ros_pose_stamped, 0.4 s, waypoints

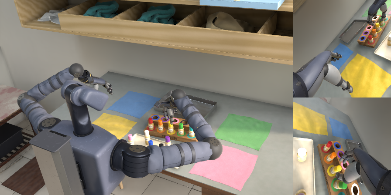R 562 -99 110, 0 0 -100, 64 76 0, 39, tips 15 20 124, 24 73 125, 6 74 126, -10 40 66, -22 39 59. L 470 260 222, 0 0 -100, -94 34 0, 96, tips 15 12 123, 21 -106 124, 4 -106 125, -13 -107 122, -28 -104 102. Base. Camera -686 -818 1128, 71 48 -52, 51 -85 -10
right_pose: {position: {x: 0.5615, y: -0.0988, z: 0.1101}, orientation: {x: 0.343, y: 0.939, z: 0.000, w: 0.000}}
right_gripper: {position: 0.0386}
right_thumb: {thumb_x: 0.0152, thumb_y: 0.0197, thumb_z: 0.1241}
right_index: {index_x: 0.0238, index_y: 0.0728, index_z: 0.1249}
right_middle: {middle_x: 0.0064, middle_y: 0.0739, middle_z: 0.1257}
right_ring: {ring_x: -0.0097, ring_y: 0.0404, ring_z: 0.0660}
right_little: {little_x: -0.0216, little_y: 0.0391, little_z: 0.0591}
left_pose: {position: {x: 0.4702, y: 0.2600, z: 0.2220}, orientation: {x: 0.574, y: -0.819, z: 0.001, w: 0.001}}
left_gripper: {position: 0.0960}
left_thumb: {thumb_x: 0.0151, thumb_y: 0.0120, thumb_z: 0.1231}
left_index: {index_x: 0.0211, index_y: -0.1057, index_z: 0.1242}
left_middle: {middle_x: 0.0040, middle_y: -0.1062, middle_z: 0.1253}
left_ring: {ring_x: -0.0125, ring_y: -0.1069, ring_z: 0.1216}
left_little: {little_x: -0.0281, little_y: -0.1044, little_z: 0.1022}
base: {forward: 0.0000, left: 0.0000, turn_left: 0.000}

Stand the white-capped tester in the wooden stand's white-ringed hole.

right_pose: {position: {x: 0.5187, y: -0.0662, z: 0.1301}, orientation: {x: 0.342, y: 0.940, z: 0.000, w: 0.000}}
right_gripper: {position: 0.0391}
right_thumb: {thumb_x: 0.0144, thumb_y: 0.0196, thumb_z: 0.1241}
right_index: {index_x: 0.0238, index_y: 0.0729, index_z: 0.1249}
right_middle: {middle_x: 0.0063, middle_y: 0.0733, middle_z: 0.1257}
right_ring: {ring_x: -0.0098, ring_y: 0.0404, ring_z: 0.0661}
right_little: {little_x: -0.0214, little_y: 0.0391, little_z: 0.0592}
left_pose: {position: {x: 0.4703, y: 0.2606, z: 0.2222}, orientation: {x: 0.573, y: -0.819, z: 0.001, w: 0.001}}
